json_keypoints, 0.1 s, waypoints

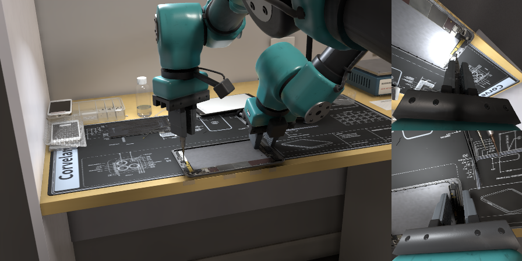R 809 -116 22, 45 -14 -88, -29 -96 0, 24. L 829 64 81, 0 0 -100, -14 99 0, 10. Camera 123 465 393, 80 -48 -37, -53 -85 -4
{"right": {"points": [754.7, -99.8, 127.1, 815.6, -95.0, 21.5, 802.9, -137.6, 21.6]}, "left": {"points": [828.5, 64.3, 201.3, 827.0, 79.1, 81.3, 831.1, 49.5, 81.3]}}

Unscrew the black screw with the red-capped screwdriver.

{"right": {"points": [754.1, -98.9, 126.6, 812.3, -106.6, 21.5, 806.3, -126.1, 21.6]}, "left": {"points": [828.5, 64.3, 198.3, 825.0, 73.7, 78.3, 832.8, 55.3, 78.3]}}
